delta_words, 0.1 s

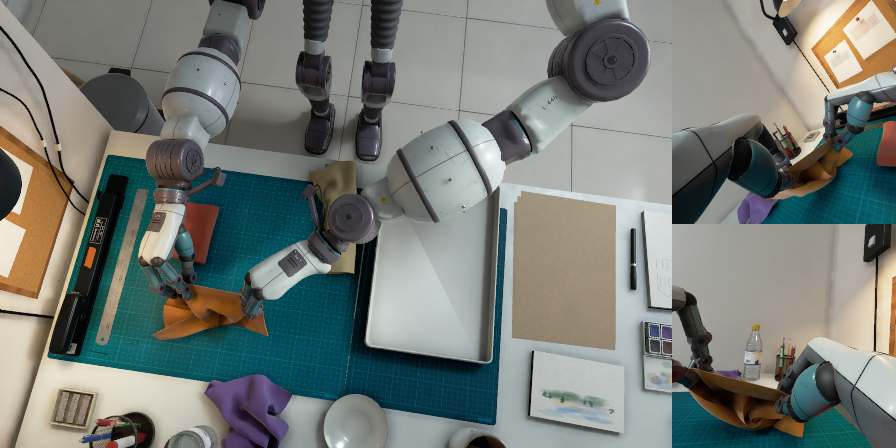R -288 968 160, 23 69 -69, -46 -55 -70, 0, tips 21 47 154, 31 63 155, 6 60 154. L -144 928 130, -43 83 -35, 64 56 53, 0, tips 24 -48 154, 30 -67 156, 5 -60 154. Base. Camera 1038, 1 96 29, 100 -1 0

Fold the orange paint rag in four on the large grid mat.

R left 5 up 17 away 1 tipaway 2 ccw 2 tipleft 2t502519494i499488496m500496498 L right 1 up 9 away 2 tipaway 5 ccw 4 tipright 2 open 1t498490497i500511497m500502499 B500500500
